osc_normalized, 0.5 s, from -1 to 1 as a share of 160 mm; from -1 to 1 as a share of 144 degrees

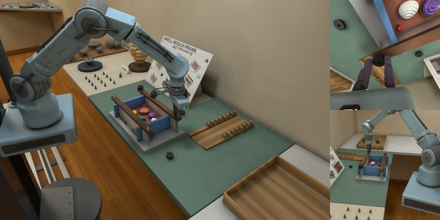R 590 -218 125, 0 1 -100, -2 100 1, 29. Base. Camera 265 -962 657, 29 78 -55, 94 -35 0

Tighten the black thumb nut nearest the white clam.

[0.054, -0.018, -0.007, 0.000, 0.003, -0.258, 1.00, 0.000, 0.000, 0.000]
